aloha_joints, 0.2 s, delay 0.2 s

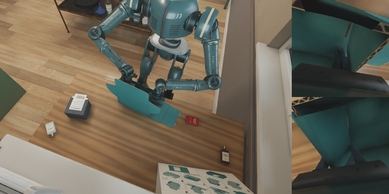R joints 65 30 -94 99 49 -73 77, 467 -92 778, 29 0 -96, 1 100 1, 60. L joints 44 33 -74 102 28 -77 68, 470 117 758, 41 1 -91, -1 100 0, 2. Torso joints 393. Base. Camera 919 253 1722, -47 -19 -86, -45 89 4
[0.771, 0.568, -1.296, 1.772, 0.494, -1.345, 1.190, 0.02, 1.138, 0.517, -1.644, 1.720, 0.858, -1.272, 1.349, 0.55, 0.393, 0.000, 0.000, 0.000]

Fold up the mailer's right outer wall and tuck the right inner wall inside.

[0.764, 0.562, -1.304, 1.757, 0.488, -1.335, 1.189, 0.00, 1.128, 0.544, -1.649, 1.718, 0.851, -1.255, 1.330, 0.20, 0.392, 0.000, 0.000, 0.000]
